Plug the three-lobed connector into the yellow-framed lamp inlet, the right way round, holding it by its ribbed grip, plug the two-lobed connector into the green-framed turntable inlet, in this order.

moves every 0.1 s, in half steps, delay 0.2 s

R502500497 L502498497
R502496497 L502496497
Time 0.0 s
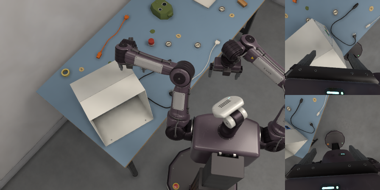C565 R572809415500600500599500485110e636770371 L462842448500600500599500485110e523777403

R502488497e499492504 L502488497e498492503
R502480497e498480503 L502478497e498480503
R502472497e496470502 L501470498e498472503
R502464497e498464503 L502464497e498464503
R502454497e501460506 L502454497e497460501
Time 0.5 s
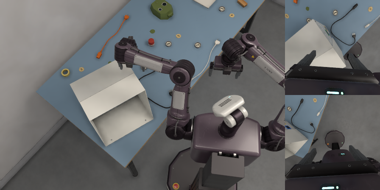C565 R572805415500600500599500485110e636766371 L462837448500600500599500485110e523773402

R502446497e504462508 L502446497e492456497
R502450497e503462507 L502450497e492458497
R502458497e499462504 L502456497e497460501
R501460498e498462503 L501458498e498462503
R501460498e498462503 L501458498e496462502
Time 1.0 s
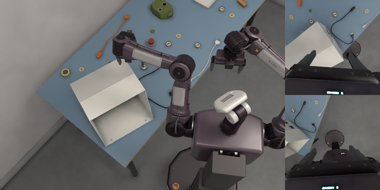C565 R572792415500600500599500485110e637755371 L462824448500600500599500485110e522761402

R502462497e498462503 L502462497e499462502
R503460495e499462504 L502460497e499462502
R505460496e499462504 L504458498e498462503
R504458498e499462504 L502456497e496462502
R502460497e497462505 L502458497e498462503
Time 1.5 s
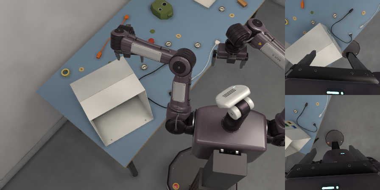C565 R572781415500600500599500485110e637744371 L462813448500600500599500485110e522750402

R502462497e497460505 L502462497e499462504
R502460497e498460503 L502460497e499460504
R502458497e498460503 L502456497e497460501
R502456497e498462503 L502456497e497460501
R502458497e499462504 L502458497e496462502
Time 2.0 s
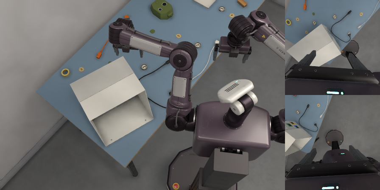C565 R572770415500600500599500485110e637732371 L462802448500600500599500485110e522738402

R502460497e498462506 L502458497e498462503
R502462497e497460505 L502460497e498462503
R502460497e496460502 L502460497e498462503
R502458497e498462503 L502458497e498462503
R502460497e498462506 L502458497e499462502
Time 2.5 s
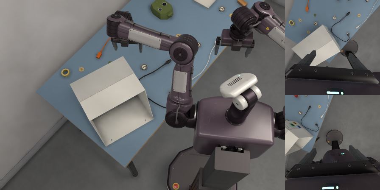C565 R572758415500600500599500485110e637721371 L462791448500600500599500485110e522727402

R502460497e498462506 L502460497e498462503
R502464497e496460502 L502464497e499462504
R502472497e491458499 L502470497e504464508
R503480495e493472500 L502480497e503476507
Re498490503 L502490497e499492504
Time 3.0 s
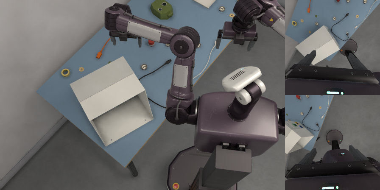C565 R572749415500600500599500485110e636710371 L462781448500600500599500485110e523716402

hold
hold
hold
hold
B500500501
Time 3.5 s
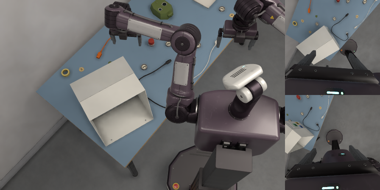C565 R572748415500600500599500485110e636708371 L462780448500600500599500485110e523715403

R502498497 B503500507
B507501517
B511502529
B515502539
B520503547
B523504555
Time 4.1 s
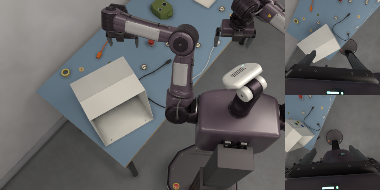C565 R568747418500600500600500492110e633708381 L455780444500600500600500492110e518715403

B525504563
B527505569
B529505573
B530506576
B530506577
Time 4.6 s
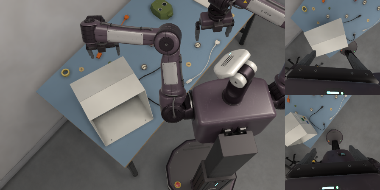C565 R547747430500600500599500515110e619708409 L432780429500600500599500515110e502715403

B530506577
B529505575
B528505572
B526505566
B524504560
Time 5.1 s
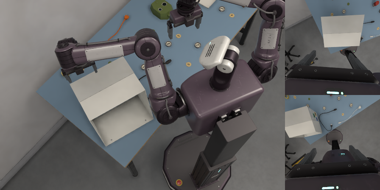C565 R519748436500600500590500544110e595708437 L410780401500600500590500544110e485715397

B521503553
B518503545
B514502535
B510501524
B505501513
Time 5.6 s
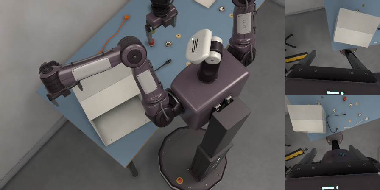C565 R499747436500600500579500561110e575708451 L399780379500600500579500561110e474715391

hold
hold
hold
hold
hold
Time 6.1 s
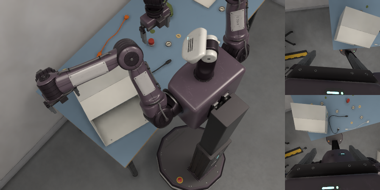C565 R497747435500600500577500564110e572708453 L399780375500600500577500564110e473715390

hold
E487504
E460513
E426525
R508498498 E396536
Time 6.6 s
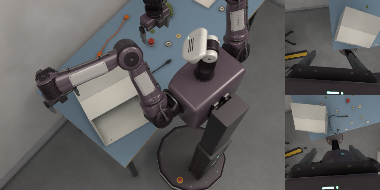C565 R496748435500600500577500564110e572708453 L398780375500600500577500564110e473715390

E377542
E371544
E382540
E407532
E442520
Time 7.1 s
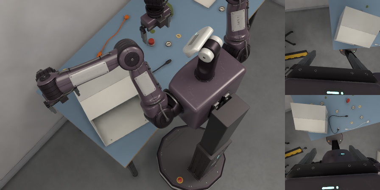C565 R496747435500600500577500564110e572708453 L398780375500600500577500564110e473715390

hold
hold
hold
hold
hold
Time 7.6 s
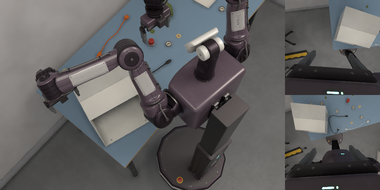C565 R496747435500600500577500564110e572708453 L398780375500600500577500564110e473715390

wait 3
R504502498498500499500
R504504493497502498500
R503506490497504498500
R503508490494504499500
R503510488490506497500
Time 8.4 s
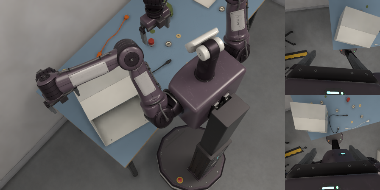C565 R496748434501600498578500563110e571709453 L398780375500600500577500564110e473715390

R503512483490508494500e482510522
R504514481488508493500e481512524
R503516479486508492500e483512520
R504516474486510492500e480514521
R506516471486512489500
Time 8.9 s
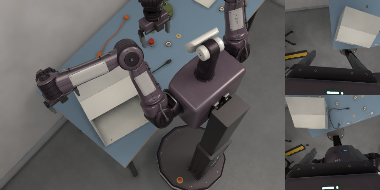C565 R496752430506599489582501558110e568711457 L398780375500600500577500564110e473715390

R507518469484512488500
R506518466482514487500e477518526
R507516465481516484500e473524533
R508514463480516483500e473524533 L504498500
R509512461479516480500
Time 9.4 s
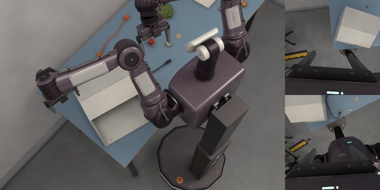C565 R496757420517594471589498546110e563715464 L398780375500600500577500564110e473715390

R511510458478518478500
R512508456479518476500
R515504455478518475500
R515500455477520472500e470542538
R516496458479520469500
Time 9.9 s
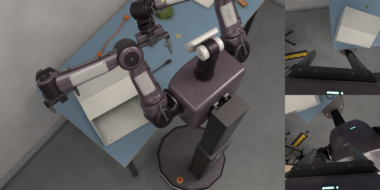C565 R498760409530581449594486532110e558722472 L398780375500600500577500564110e473715390

R515492460478518466500
R516486458479518464500
R518482459479520462500
R520476463480518460500
R520472467482516456500
